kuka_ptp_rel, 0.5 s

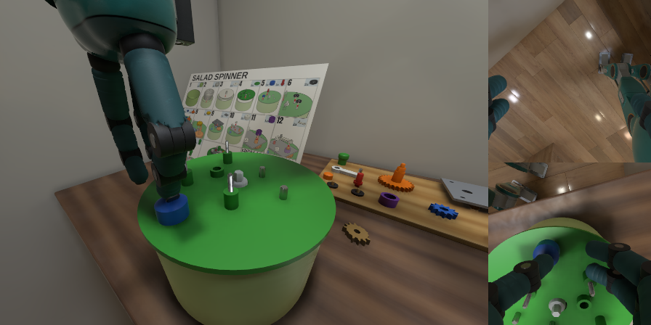R joints 117 37 -90 110 108 -72 64, 341 21 149, -1 0 -100, 87 49 -1, 28, tips 0 -23 145, 12 22 146, -12 22 146. L joints 90 128 -56 127 -56 101 -63, 233 419 302, 1 0 -100, -1 -100 0, 112, tips 0 65 146, 12 -64 147, -12 -64 147. Torso joints 478. Base. Head -14 24. Camera 197 -22 217, 89 -22 -41, -24 -97 0

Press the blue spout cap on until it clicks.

R: PTP_REL {A1 0.08, A2 0.17, A3 0.28, A4 0.12, A5 0.07, A6 -0.26, A7 0.06}
R: GRIP(29.0)
R: SET_thumb({thumb_x 0.0, thumb_y -1.9, thumb_z 0.6})
L: PTP_REL {A1 0.08, A2 0.05, A3 0.10, A4 0.00, A5 0.06, A6 0.06, A7 0.01}
